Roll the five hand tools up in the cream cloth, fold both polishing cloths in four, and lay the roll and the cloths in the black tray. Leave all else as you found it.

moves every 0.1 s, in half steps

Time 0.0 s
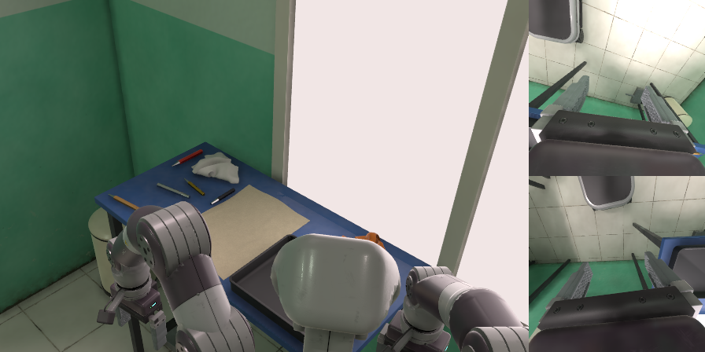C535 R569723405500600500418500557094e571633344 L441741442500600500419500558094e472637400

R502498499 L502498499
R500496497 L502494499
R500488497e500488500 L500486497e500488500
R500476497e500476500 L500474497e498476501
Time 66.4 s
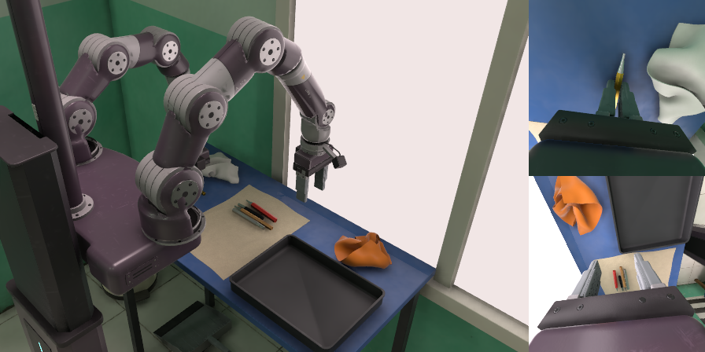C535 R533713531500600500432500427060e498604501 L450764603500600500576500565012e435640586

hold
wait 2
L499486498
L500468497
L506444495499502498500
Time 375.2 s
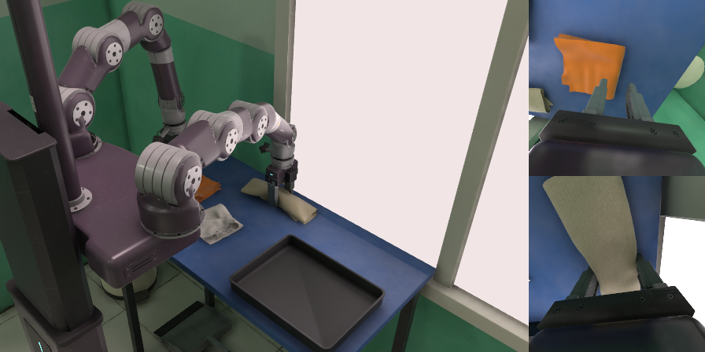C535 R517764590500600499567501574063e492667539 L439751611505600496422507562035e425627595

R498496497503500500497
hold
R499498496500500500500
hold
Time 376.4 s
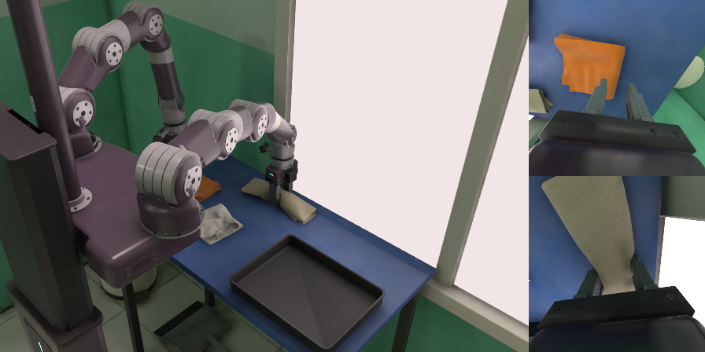C535 R517763590500600500567500574048e492666539 L439751611505600496422507562035e425627595

R499498498500500500497
hold
R500498497500500500495
hold
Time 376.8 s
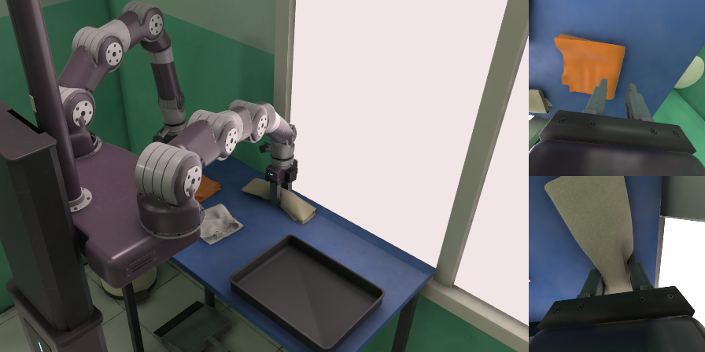C535 R517763590500600499567500574041e492667539 L439751611505600496422507562035e425627595

R499498496500500500497
hold
R499496498500500500495
hold
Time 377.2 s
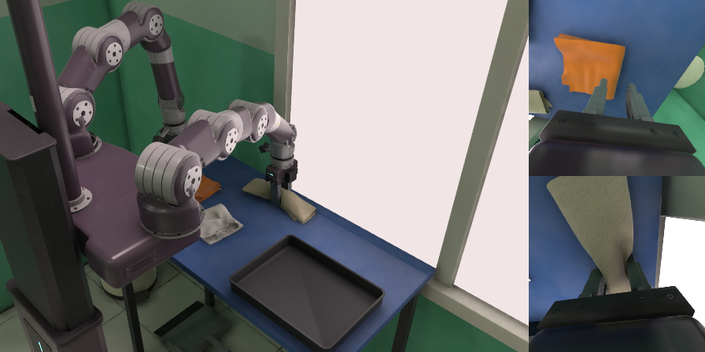C535 R517763590500600499567501574037e492667539 L439751611505600496422507562035e425627595

R500500497
hold
R500500497502500499495
hold
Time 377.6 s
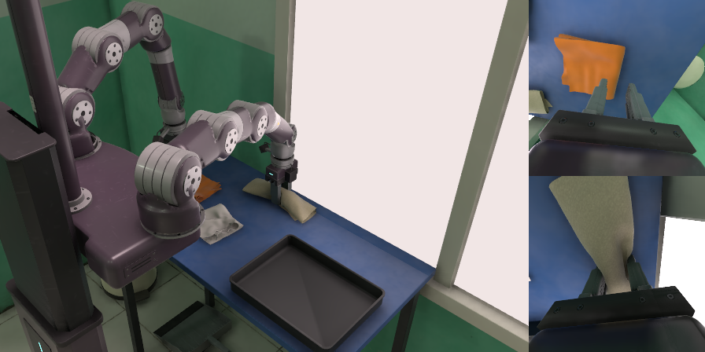C535 R517763590500600499567501574037e492667539 L439751611505600496422507562035e425627595

hold
hold
hold
hold
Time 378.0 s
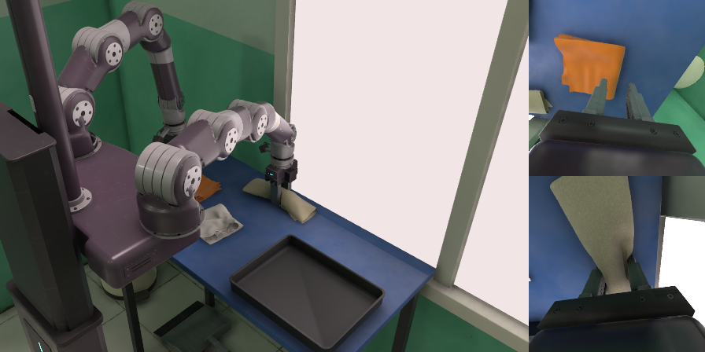C535 R517763590500600499567500574037e492667539 L439751611505600496422507562035e425627595

hold
hold
hold
hold
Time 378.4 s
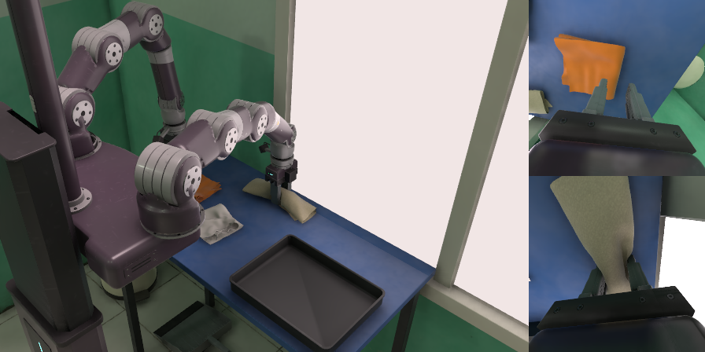C535 R517763590500600499567500574037e492666539 L439751611505600496422507562035e425627595

hold
hold
hold
hold
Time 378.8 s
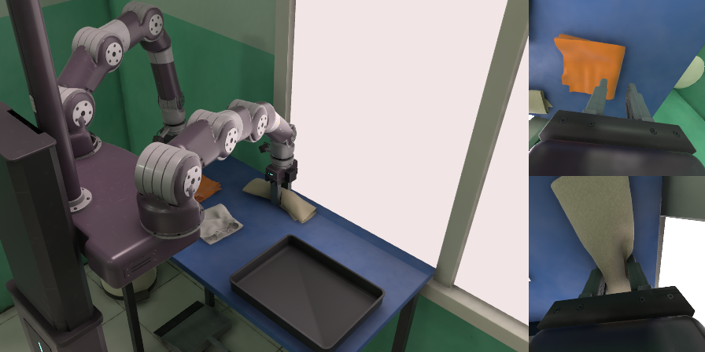C535 R517763590500600499567500574037e492667539 L439751611505600496422507562035e425627595

hold
hold
hold
hold
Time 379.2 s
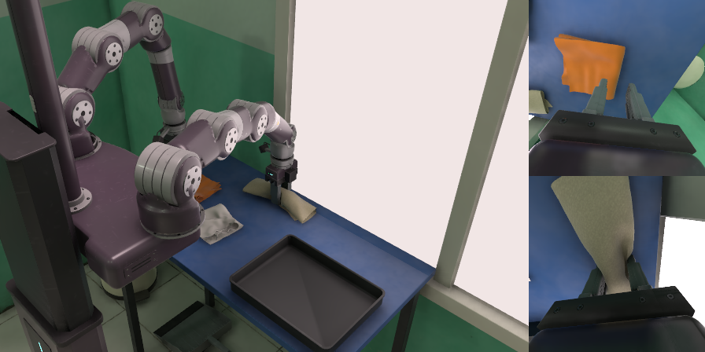C535 R517763590500600499567500574037e492666539 L439751611505600496422507562035e425627595

hold
R500492497
R500482497
R502470499501500502504
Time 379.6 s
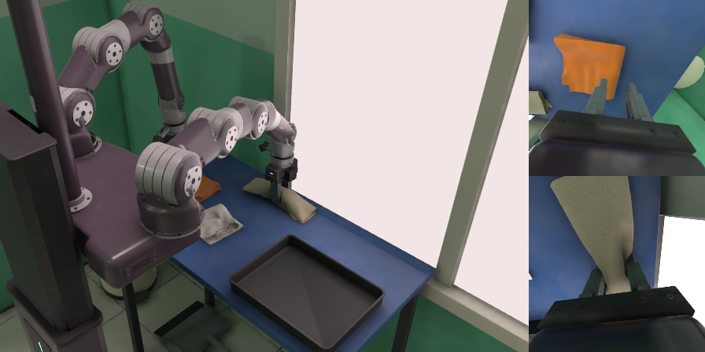C535 R517762590500600499567500574037e492665539 L439751611505600496422507562035e425627595

R500456500
R501448494
R499444488
R500446484
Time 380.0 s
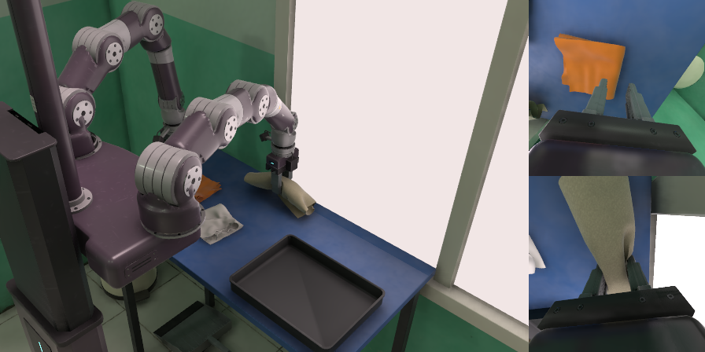C535 R517751589500600500567500575036e493654539 L439751611505600496422507562035e425627595

R502450480
R503452478
R503452475
R503454475
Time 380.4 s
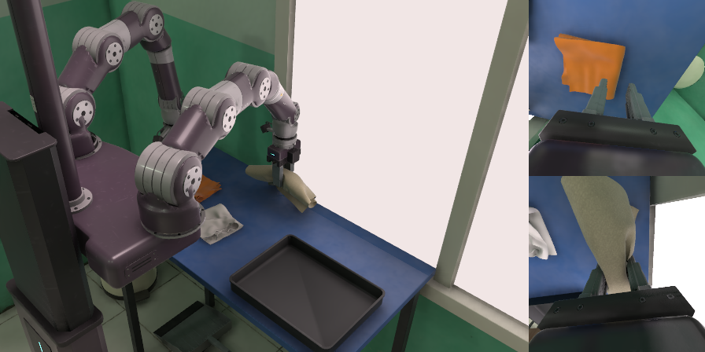C535 R518742584500600500567500574036e493642537 L439751611505600496422507562035e425627595

R502458476
R501468482
R500478487
R499488493
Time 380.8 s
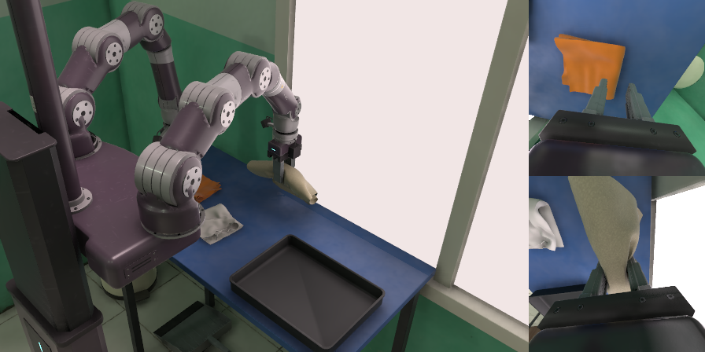C535 R518736581500600500567500574036e493635534 L439751611505600496422507562035e425627595

hold
hold
hold
hold
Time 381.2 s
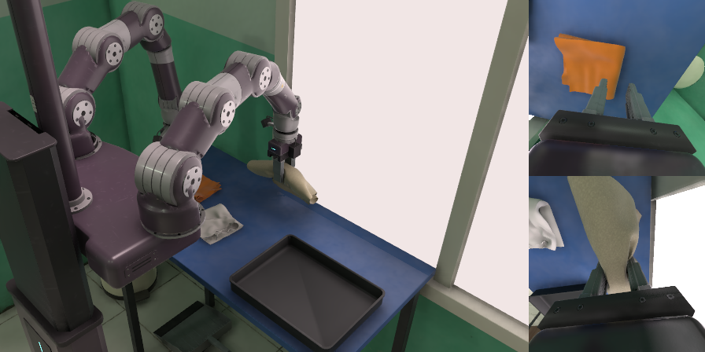C535 R518736581500600500567500574036e493634534 L439751611505600496422507562035e425627595

hold
hold
hold
hold
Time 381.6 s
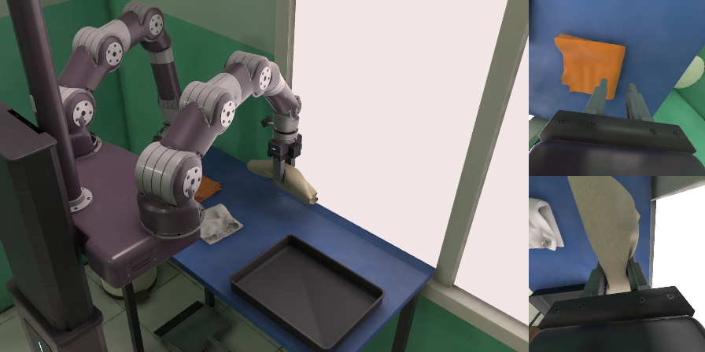C535 R518736581500600500567500574036e493634534 L439751611505600496422507562035e425627595

hold
hold
hold
hold
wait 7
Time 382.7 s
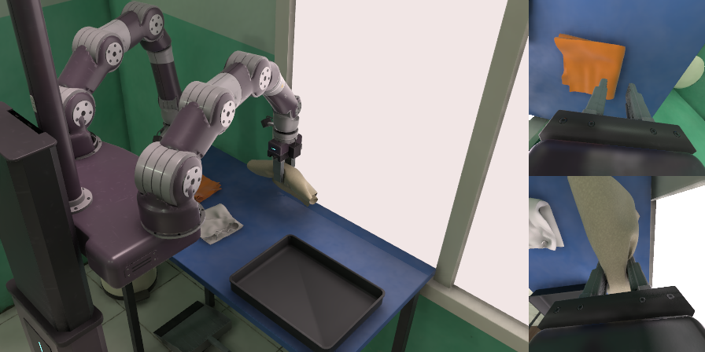C535 R518736581500600500567500574036e493634534 L439751611505600496422507562035e425627595

hold
hold
hold
hold
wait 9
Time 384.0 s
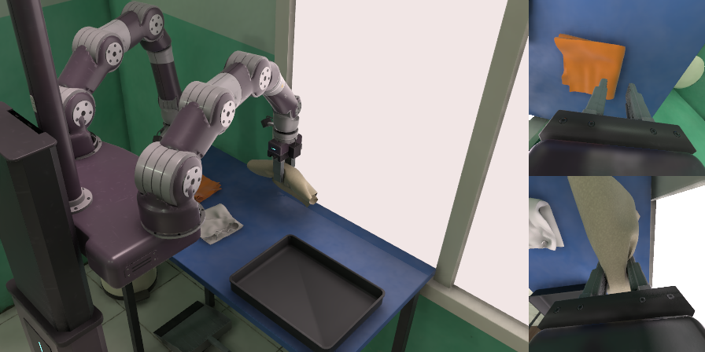C535 R518736581500600500567500574036e493634534 L439751611505600496422507562035e425627595

hold
hold
hold
hold
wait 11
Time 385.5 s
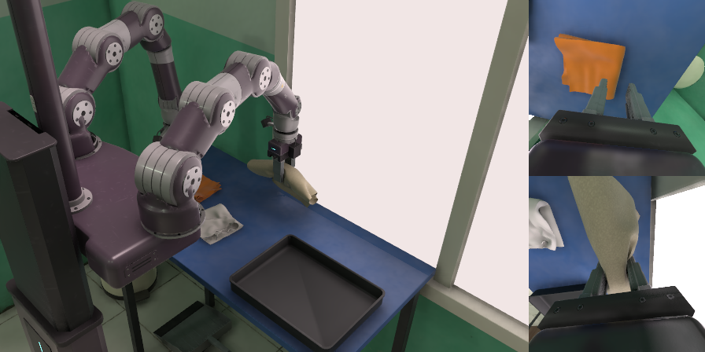C535 R518736581500600500567500574036e493634534 L439751611505600496422507562035e425627595

hold
hold
hold
hold
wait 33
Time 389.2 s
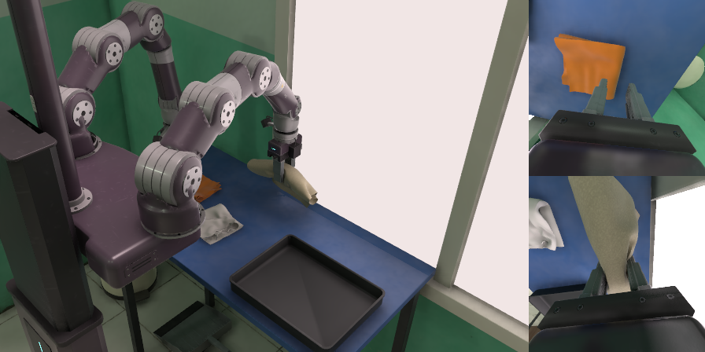C535 R518736581500600500567500574036e493634534 L439751611505600496422507562035e425627595

hold
hold
hold
hold
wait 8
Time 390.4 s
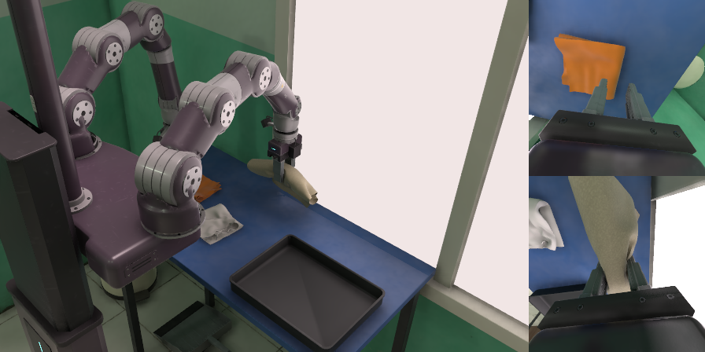C535 R518736581500600500567500574036e493634534 L439751611505600496422507562035e425627595

hold
hold
hold
hold
hold
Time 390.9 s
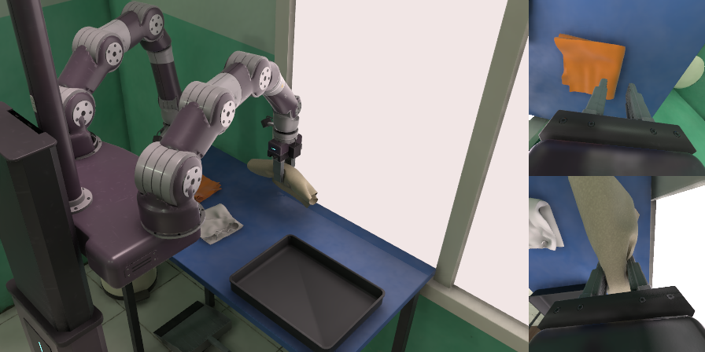C535 R518736581500600500567500574036e493634534 L439751611505600496422507562035e425627595

hold
hold
hold
R500496497500500500495
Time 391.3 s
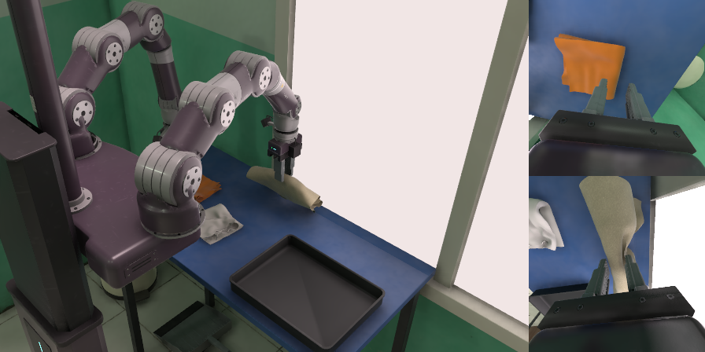C535 R518736581500600500567500574031e493634534 L439751611505600496422507562035e425627595

R499500496
R500502497500500500495
hold
R500498497502500499495
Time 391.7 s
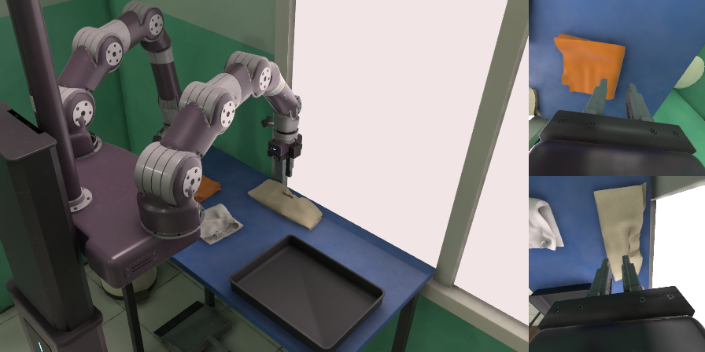C535 R518736581500600500567501574022e493635534 L439751611505600496422507562035e425627595

hold
R498498497
R496506495
R495516491503502498509
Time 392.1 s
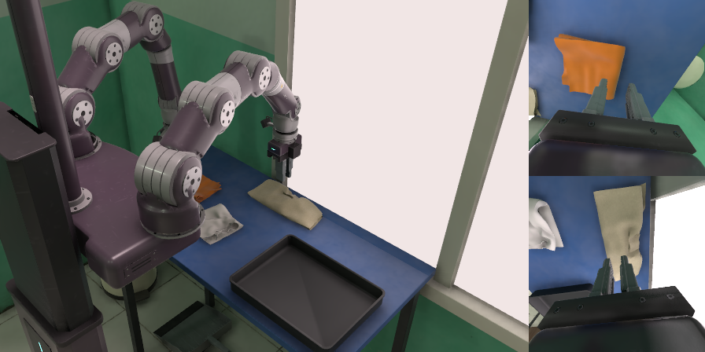C535 R518736581500600500567500574017e493634534 L439751611505600496422507562035e425627595

R490534485508502494500
R486550478511502491506
R486560478511502491500
R486564483508502494500
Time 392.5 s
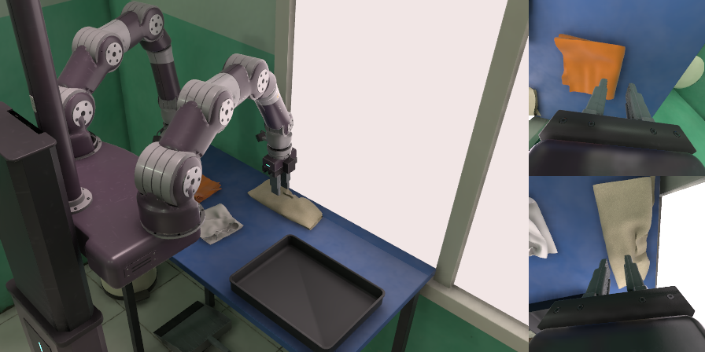C535 R516747578506600507568491573029e492637534 L439751611505600496422507562035e425627595

R490556487
R494538492502500499500
R498518497
hold
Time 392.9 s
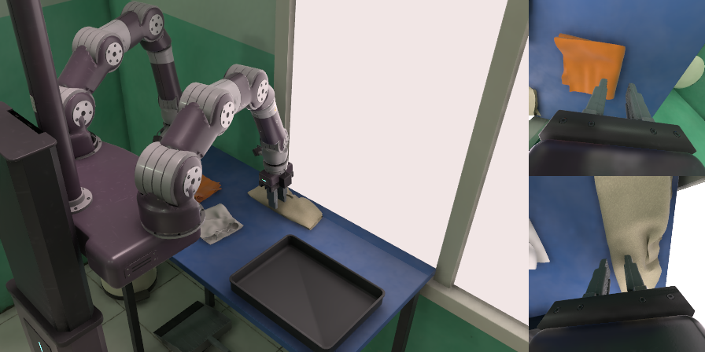C535 R514756576507599508568490572029e492643535 L439751611505600496422507562035e425627595

hold
hold
R500500497
hold
R500504497
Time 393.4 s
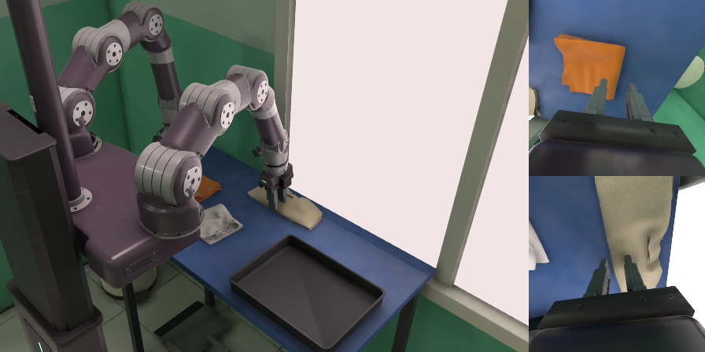C535 R514757576507599508568489572029e492643535 L439751611505600496422507562035e425627595

R499508498
R499510498
R500510497
R500510497
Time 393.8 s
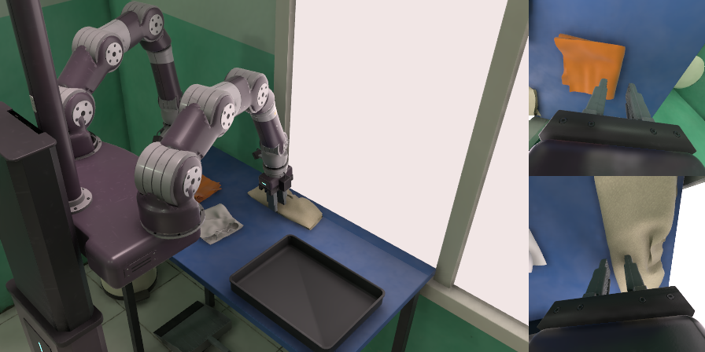C535 R514759576507599508568489572029e492645536 L439751611505600496422507562035e425627595

R500508497
R499508498e503506508 Le500502500
R499510498
R500510497
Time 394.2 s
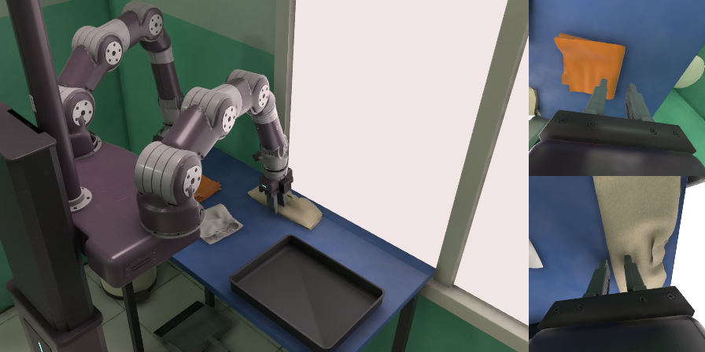C535 R514761576507599508568489572029e493646537 L439751611505600496422507562035e425627595

R499498496
hold
hold
hold
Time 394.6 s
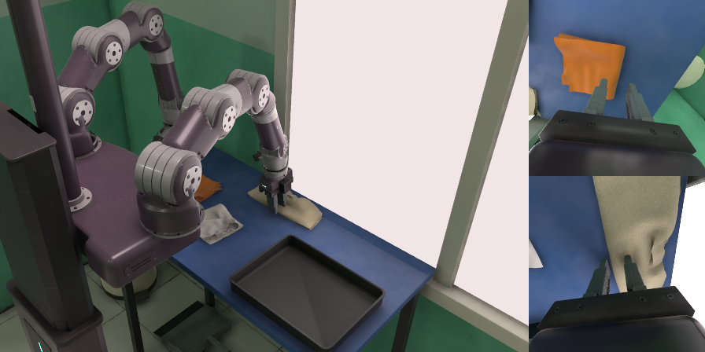C535 R514761576507599508568489572029e493646537 L439751611505600496422507562035e425627595

hold
hold
R499494498
R500488500500498500504
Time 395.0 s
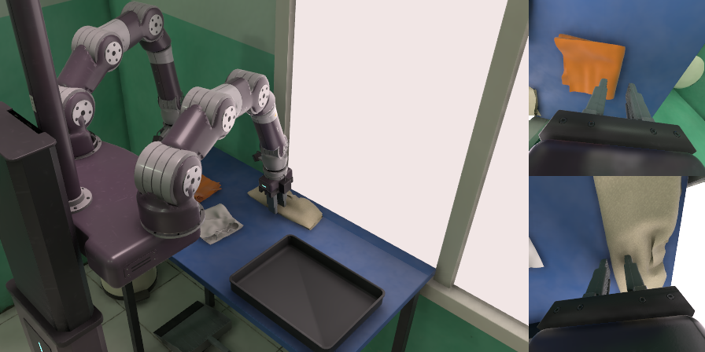C535 R514761576507599508568489572029e493646537 L439751611505600496422507562035e425627595

R504480502
R507476502497500500526
R509478505496500501500
R510482510495500504528
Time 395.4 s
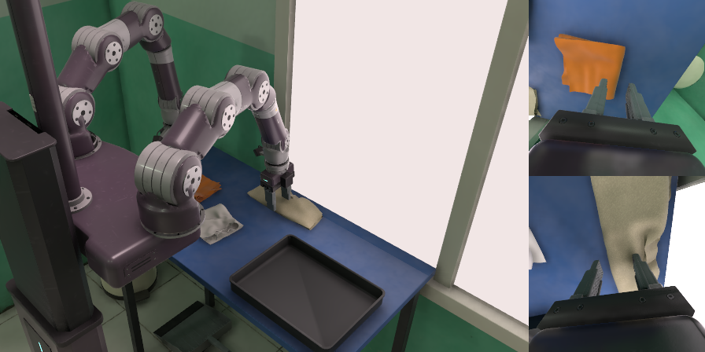C535 R516756577507600506567491573055e493644536 L439751611505600496422507562035e425627595

R513488513495500507500
R514496512493500508510
R513504510495500504500
R511512507497500502500
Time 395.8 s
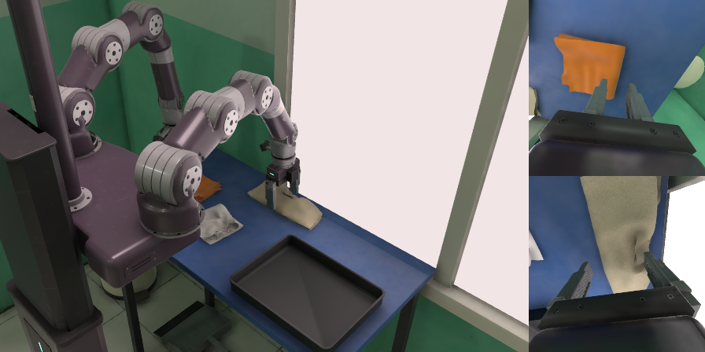C535 R518756580502600502568497574092e495648537 L439751611505600496422507562035e425627595

R505512503
R503508500
R500504497
hold
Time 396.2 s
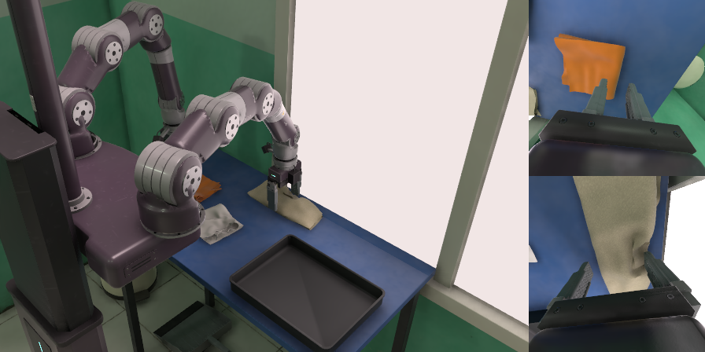C535 R519758581502600501568498574092e495651537 L439751611505600496422507562035e424627595

hold
hold
R499500498
hold
R499502498
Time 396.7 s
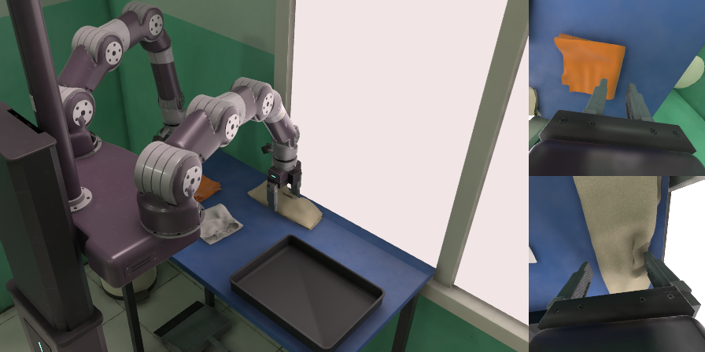C535 R519758581502600501568498574092e495652537 L439751611505600496422507562035e425627595

R502506499
R502508499502502499500
R500510497
R498510497
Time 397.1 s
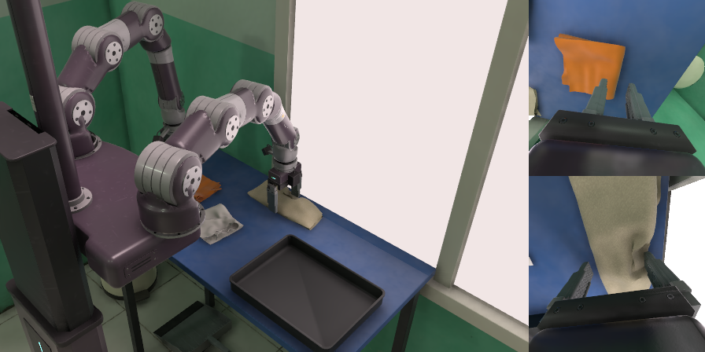C535 R520760581502600502568497573092e495653537 L439751611505600496422507562035e425627595

R498508497
R500510497
R500508497
R500506497
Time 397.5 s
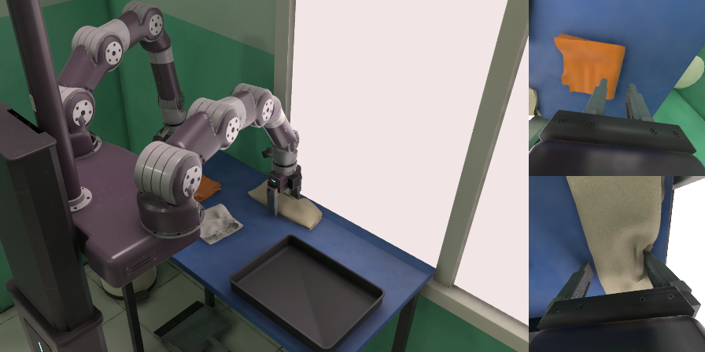C535 R520762581502600502568497573092e495656537 L439751611505600496422507562035e425627595

R499504498
R498502497
hold
hold
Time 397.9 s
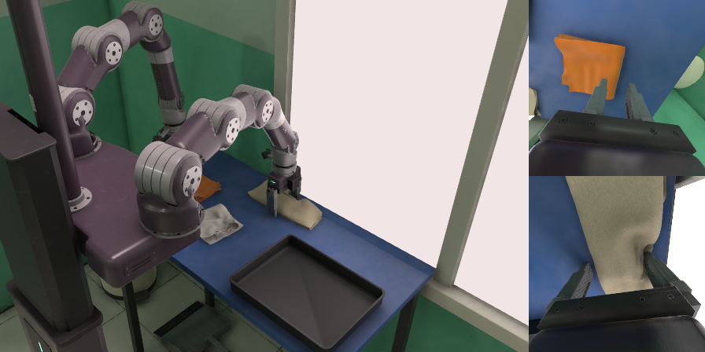C535 R520763581503600502568497573092e495656537 L439751611505600496422507562035e425627595

R500500497
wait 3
R499500498501500502492
hold
R499498496
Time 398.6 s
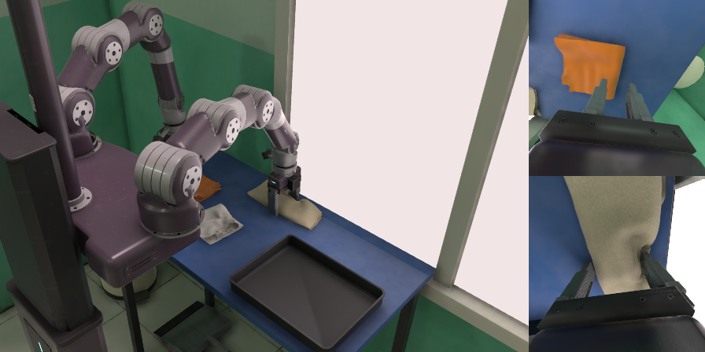C535 R519763581502600503568497573084e495656537 L439751611505600496422507562035e425627595

hold
hold
R499498498500500500493
hold
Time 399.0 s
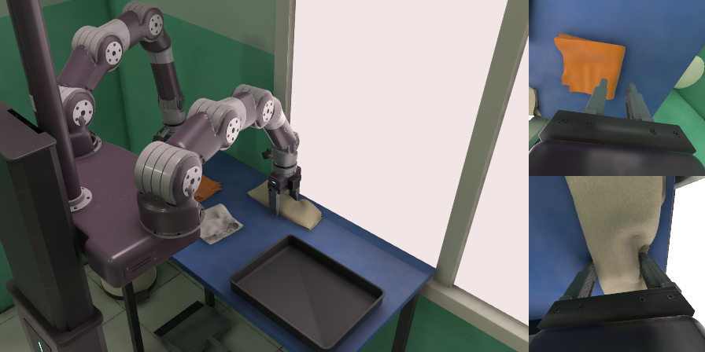C535 R519763581502600503568497573077e495656537 L439751611505600496422507562035e424627595

hold
hold
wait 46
R500500497500500500490
R500500497500500500490
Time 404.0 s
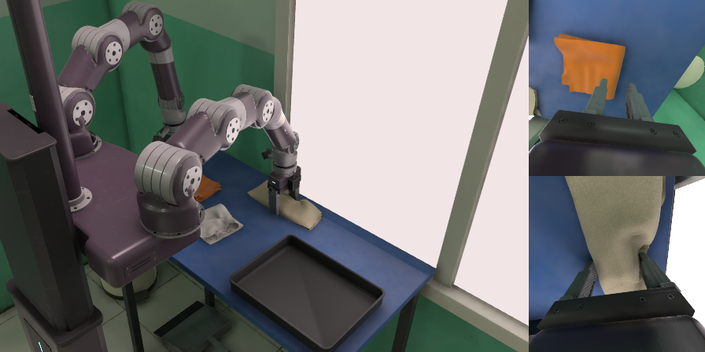C535 R519763581502600503568497573076e495656537 L439751611505600496422507562035e425627595

hold
hold
R498498497500500500490
R498498497500500500490
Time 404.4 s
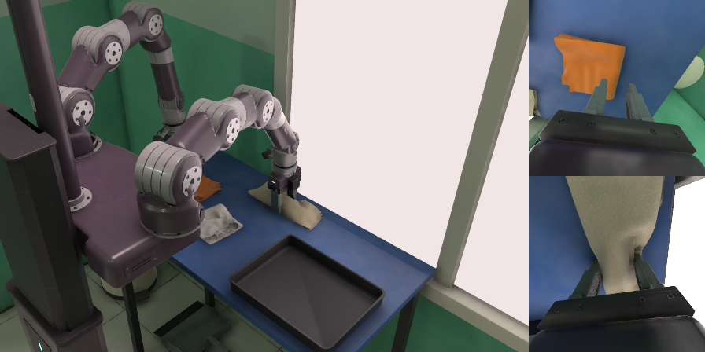C535 R519763581502600503568496573058e495656537 L439751611505600496422507562035e425627595

R500498497500500500504
R500498497500500500494
R500498497500500500490
R499498498500500500490
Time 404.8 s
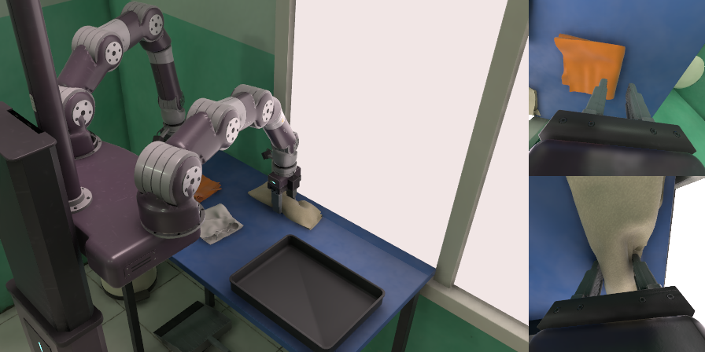C535 R520763581503600503568496573052e495656537 L439751611505600496422507562035e425627595

hold
hold
R500500497500500500490
R500500497500500500490
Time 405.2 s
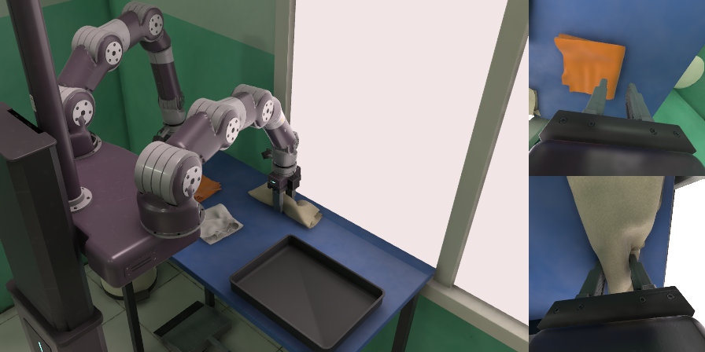C535 R519763581503600502568496573042e495656537 L439751611505600496422507562035e425627595

R500500497500500500504
R500498497500500500495
hold
R498500497
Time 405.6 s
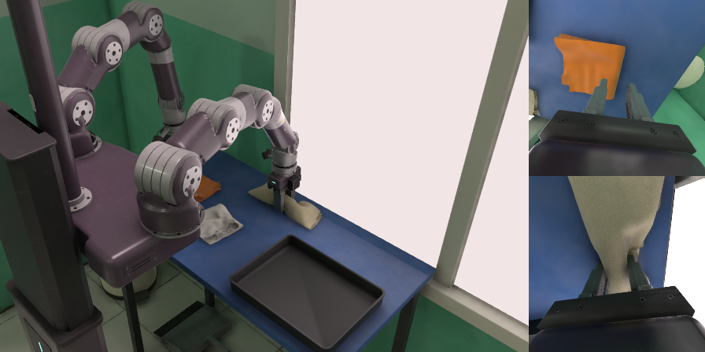C535 R520763581503600502568496573037e495656537 L439751611505600496422507562035e425627595

hold
hold
R500498497498500501490
R500498497498500501490
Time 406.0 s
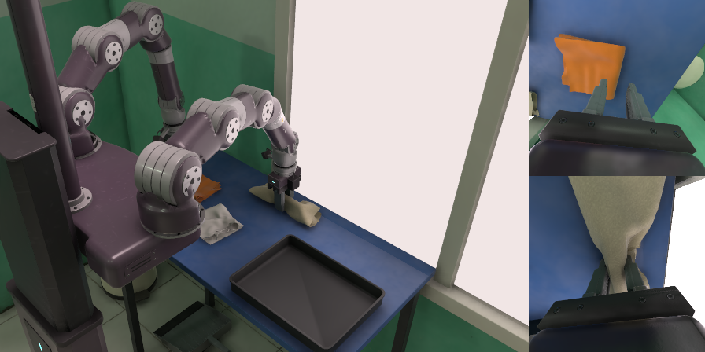C535 R519763581503600502568496573029e495656537 L439751611505600496422507562035e425627595

hold
hold
R499500498500500500492
hold
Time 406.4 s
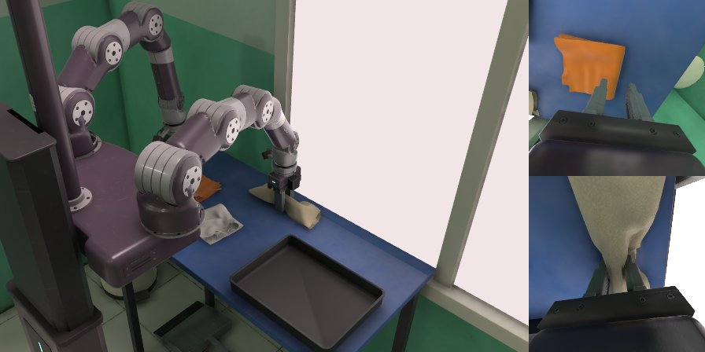C535 R519763581502600502568497573028e495656537 L439751611505600496422507562035e425627595

hold
R500500497
R500500497501500502490
R500500497501500502490
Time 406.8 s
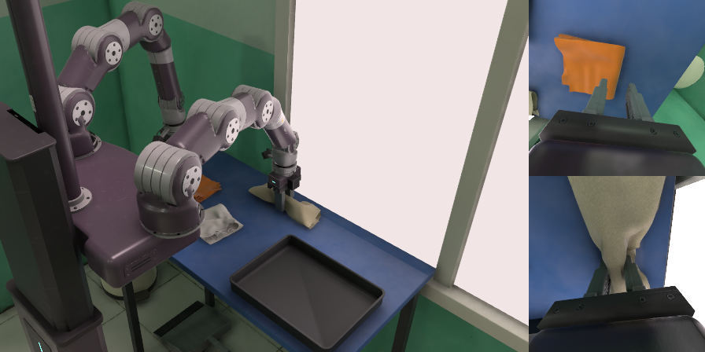C535 R519763581502600502568497573027e495656537 L439751611505600496422507562035e425627595

R500500497500500500490
hold
hold
hold
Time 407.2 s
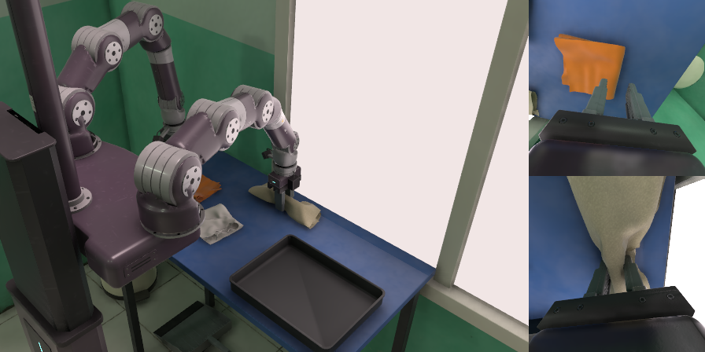C535 R519763581502600502568497573027e495656537 L439751611505600496422507562035e425627595

hold
hold
hold
hold
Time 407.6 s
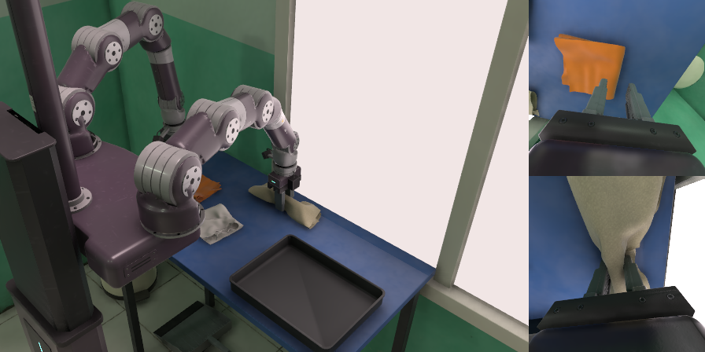C535 R519763581502600502568497573027e495656537 L439751611505600496422507562035e425627595

hold
hold
hold
hold
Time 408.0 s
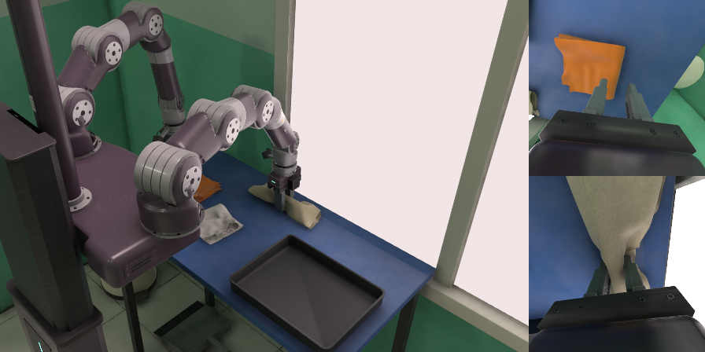C535 R519763581502600502568497573027e495656537 L439751611505600496422507562035e425627595

hold
hold
hold
hold
